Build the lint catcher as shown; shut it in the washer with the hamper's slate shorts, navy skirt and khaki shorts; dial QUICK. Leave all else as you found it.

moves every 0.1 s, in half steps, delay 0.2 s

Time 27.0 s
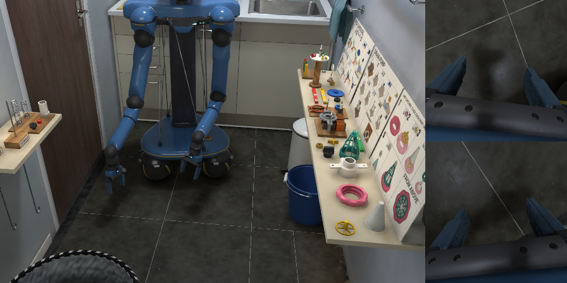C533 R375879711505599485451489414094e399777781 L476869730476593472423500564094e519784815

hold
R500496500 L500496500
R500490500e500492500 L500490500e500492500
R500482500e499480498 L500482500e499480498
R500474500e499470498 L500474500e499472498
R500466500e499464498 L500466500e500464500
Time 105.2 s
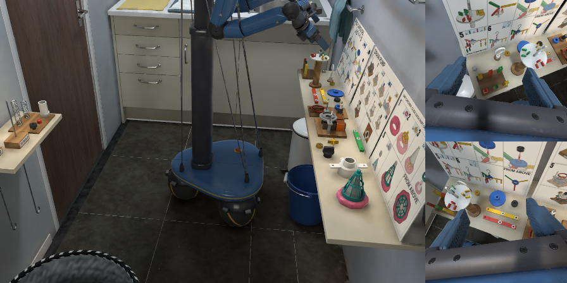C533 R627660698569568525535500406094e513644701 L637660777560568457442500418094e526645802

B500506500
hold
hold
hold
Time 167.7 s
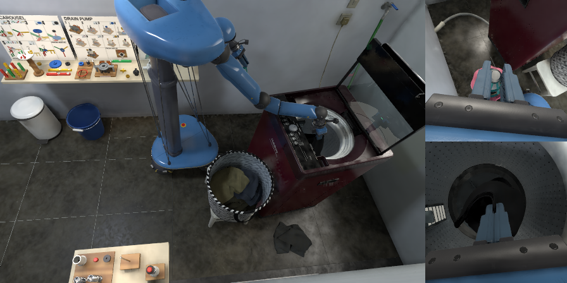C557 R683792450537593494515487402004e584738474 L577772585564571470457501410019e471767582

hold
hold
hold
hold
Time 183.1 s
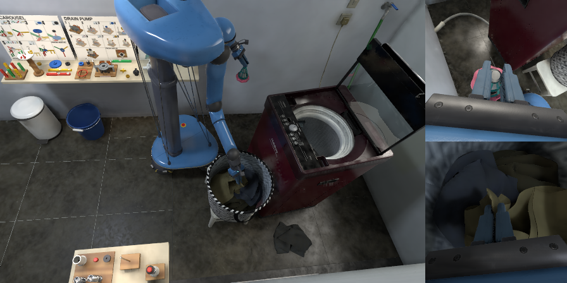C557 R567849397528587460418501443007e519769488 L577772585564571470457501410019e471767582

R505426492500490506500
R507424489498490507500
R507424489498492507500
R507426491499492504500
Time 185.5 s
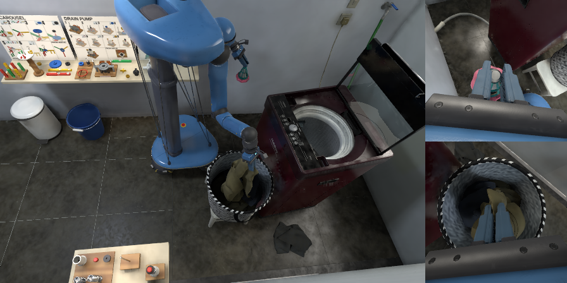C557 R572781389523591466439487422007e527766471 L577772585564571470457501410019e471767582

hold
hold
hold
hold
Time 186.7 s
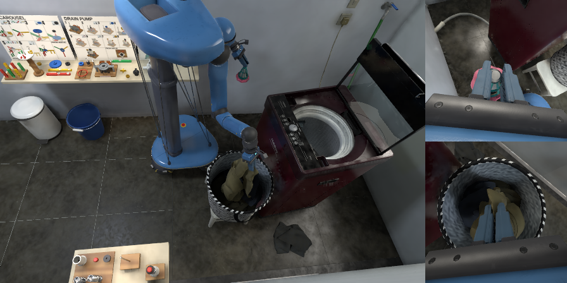C557 R572781389523591466439487422007e527766471 L577772585564571470457501410019e471767582

hold
hold
hold
hold
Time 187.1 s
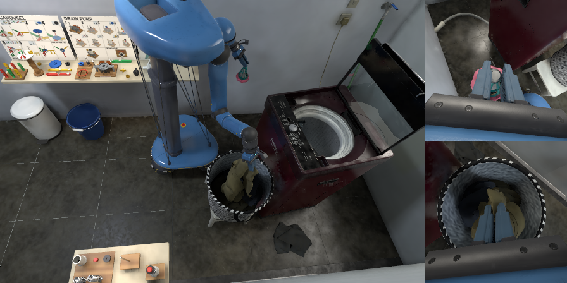C557 R572781389523591466439487422007e527766471 L577772585564571470457501410019e471767582

hold
hold
hold
hold
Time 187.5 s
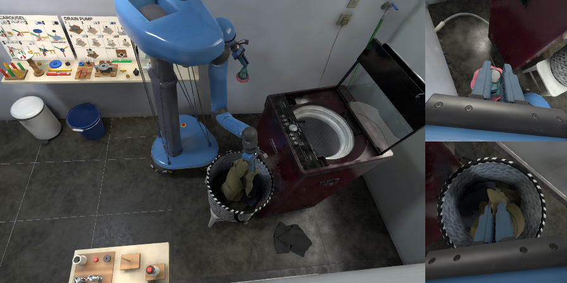C557 R572781389523591466439487422007e527766471 L577772585564571470457501410019e471767582

hold
hold
hold
hold
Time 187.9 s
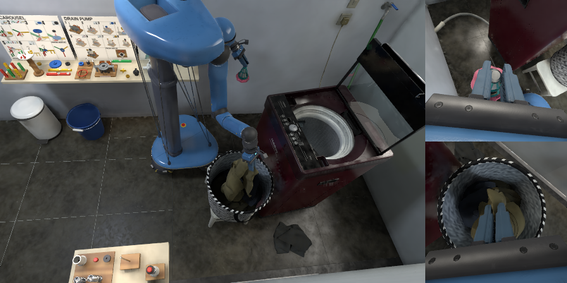C557 R572781389523591466439487422007e527766471 L577772585564571470457501410019e471767582

hold
hold
hold
hold
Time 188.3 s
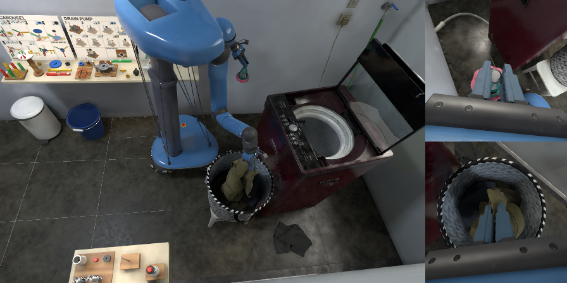C557 R572781389523591466439487422007e527766471 L577772585564571470457501410019e471767582

hold
hold
R502450495490500495500
R505404490481498490500
R507388489479498488500
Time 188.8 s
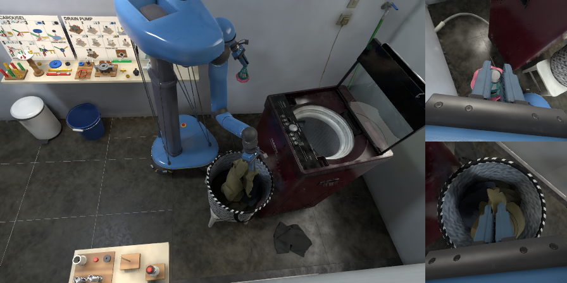C557 R572780389524591465438486422007e527766471 L577772585564571470457501410019e471767582

R507390489477500489500
R507390489477500489500
R506390487479498488500
R508390487479498488500
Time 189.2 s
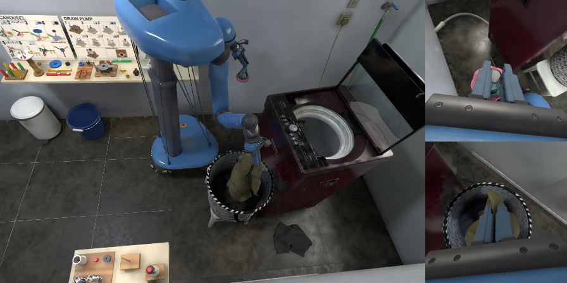C557 R574756386531581450437478425007e530765467 L577772585564571470457501410019e471767582

R512390487479498488500
R517392489479496488500
R522394490479496488500
R528394488479496488500
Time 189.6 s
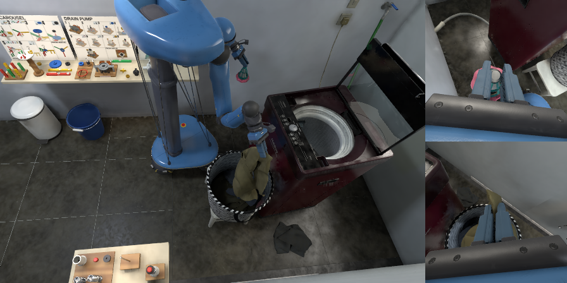C557 R577731383539568439436472428007e535761457 L577772585564571470457501410019e471767582

R531394487480494490500
R534394488481494490500
R536394489481494488500
R539398490481492490500
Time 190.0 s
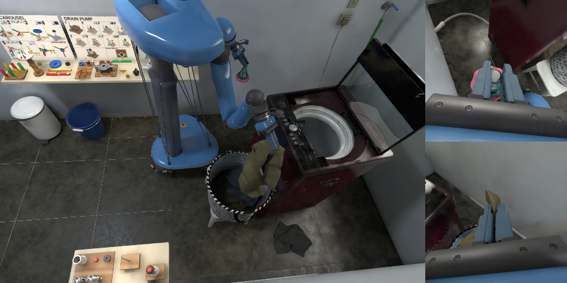C557 R583708380547555431437466430007e542753445 L577772585564571470457501410019e471767582

R543404495482490492500
R552414503487490492500
R564426511489488493500
R575438520492484495500
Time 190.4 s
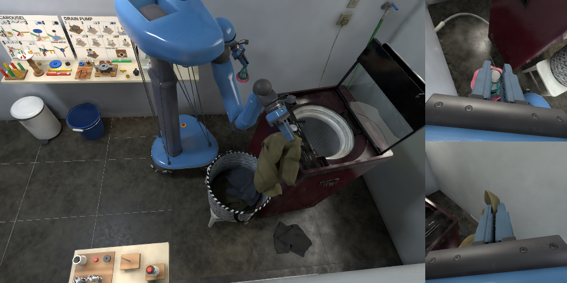C557 R591689379554543428438462431007e551741435 L577772585564571470457501410019e471767582

R586448526497482497500
R591456533499482498500
R592460537499482498500
R591466541500482500500
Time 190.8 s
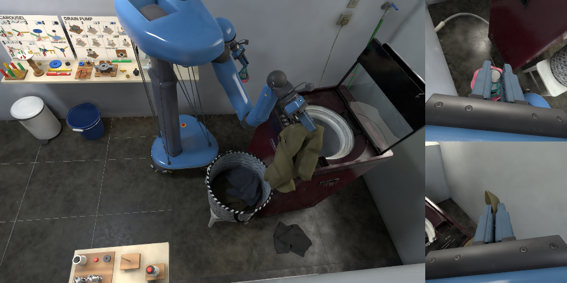C557 R610674383564538433446461426007e562731433 L577772585564571470457501410019e471767582

R591470546501482502500
R587478554501480502500
R583486559501480504500
R581494566504480505500
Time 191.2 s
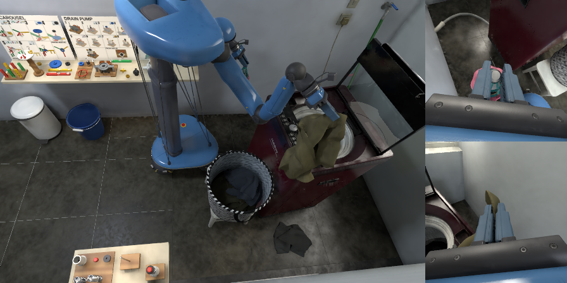C557 R631667393573539443457461418007e575723436 L577772585564571470457501410019e471767582

R580496573504482505500
R578498576504482505500
R578500576504480505500
R578502574504480505500
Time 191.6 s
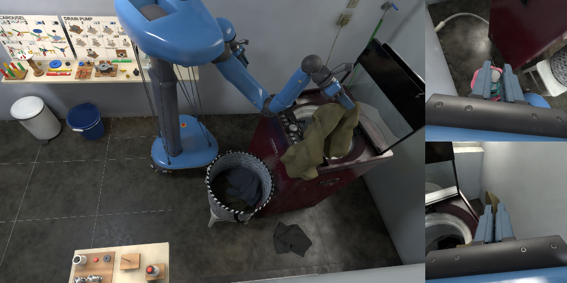C557 R650666408578544455471462412007e585718444 L577772584564571470457501410019e471767582

R576506575505482507500
R570512575505482509500
R564522577504482511500
R556534578504484511500
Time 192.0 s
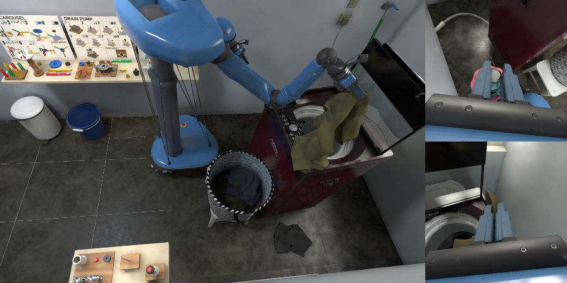C557 R667668424581549468486464408007e593713454 L577772585564571470457501410019e471767582

R548538574505486513500
R527524546
R505506515501496502500
hold
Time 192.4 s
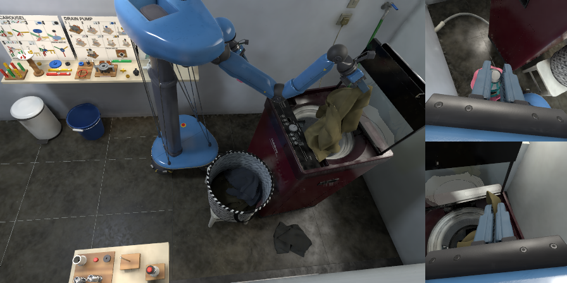C557 R680675440579558479500467406007e597712463 L577772585564571470457501410019e471767582

hold
hold
R517524530503494508500
R534554560503490514500
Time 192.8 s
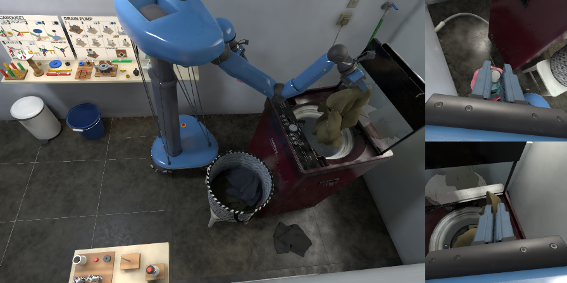C557 R680676440579558480501467406007e598712464 L577772584564571470457501410019e471767582

R533572562504490516500
R523578547505492513500
R512586528504496511500
R505592513502498510500
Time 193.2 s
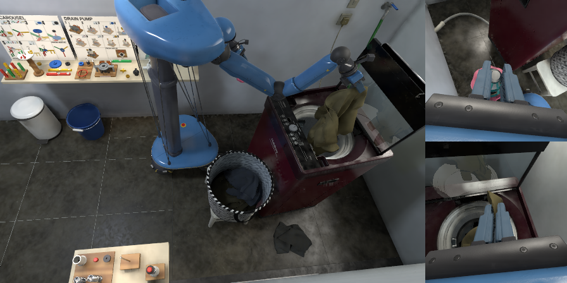C557 R686688451574566487510470405007e598714470 L577772585564571470457500410019e471767582

R499598504502500510500
R496602501503500508500
R496604501503500508500
R496604499502502510500
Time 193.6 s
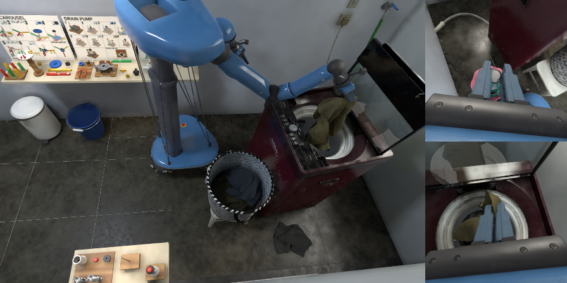C557 R687710454569572489513473405007e594724473 L577772584564571470457501410019e471767582

R496604499502502510500
R496604499502500510500
R496604499502500512500
R496604499502502512500
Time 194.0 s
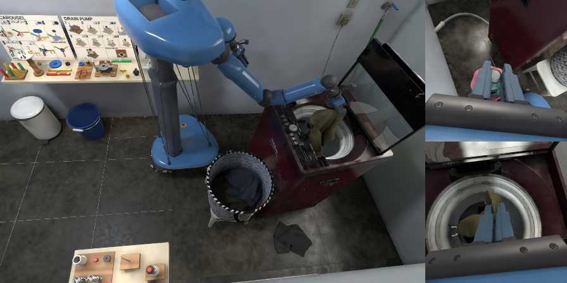C557 R687734454563577490514476404007e587734475 L577772585564571470457501410019e471767582

R496600499502502512500
R496598499503500514500
R496592499503500514500
R494588500502500512500
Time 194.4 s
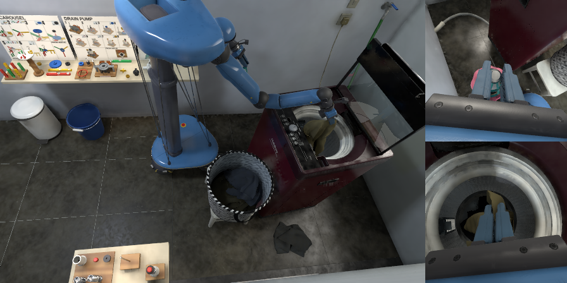C557 R686758454555583491515479403007e582740476 L577772585564571470457501410019e471767582

R494582502502502512500
R496578501503502514500
R496574499503500514500
R496570499502500512500
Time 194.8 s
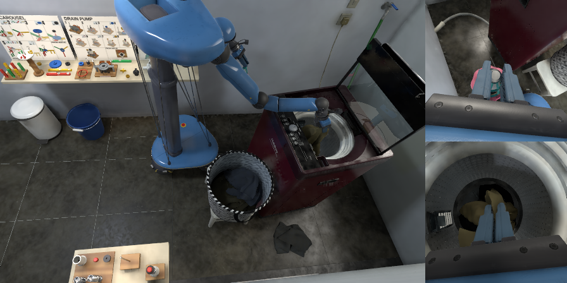C557 R686778454546588492517483403007e581741476 L577772585564571470457501410019e471767582

R496544499
hold
R498498501
hold
